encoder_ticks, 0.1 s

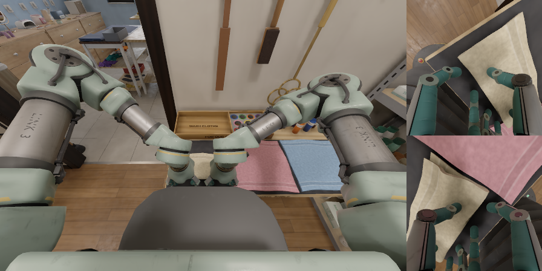R joints 95 19 -112 137 -136 91 93, 330 -66 27, 13 0 -99, -99 0 -13, 54, tips 0 -35 147, 30 17 147, -30 18 147. L joints 105 16 -123 137 -130 76 103, 331 73 28, 13 0 -99, 99 1 13, 54, tips 0 35 147, 30 -18 147, -30 -18 147. Torso joints 267. Base. Head 0 49. Camera 104 0 540, 66 0 -75, 0 -100 0
3128,2270,772,3601,503,3082,3103,54,0,-35,147,30,17,147,-30,18,147,3237,2229,649,3608,563,2914,3218,54,0,35,147,30,-18,147,-30,-18,147,267,0,0,2048,2048,2601

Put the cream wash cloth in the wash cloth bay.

3117,2268,763,3597,488,3080,3106,54,0,-36,146,31,18,146,-31,18,146,3227,2227,643,3605,549,2914,3222,55,0,35,147,31,-18,147,-31,-18,147,267,0,0,2048,2047,2601
